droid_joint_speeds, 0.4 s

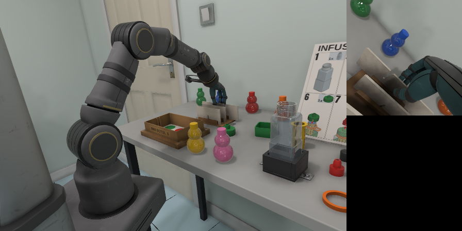R joints 25 29 11 85 -19 31 21, 591 -167 60, 0 0 -100, 90 -43 -1, 15, tips 12 26 105, 18 53 105, 3 53 105. Torso joints 407. Base. Camera -290 -384 314, 86 42 -29, 40 -91 -13

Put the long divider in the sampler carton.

[0.00, 0.00, 0.00, 0.00, 0.00, 0.00, 0.00, 1.00, 0.003, 0.022, -0.001, 0.000, -0.024, -0.002, 0.000, -0.023, -0.003, 0.000, 0.000, 0.000, 0.000]
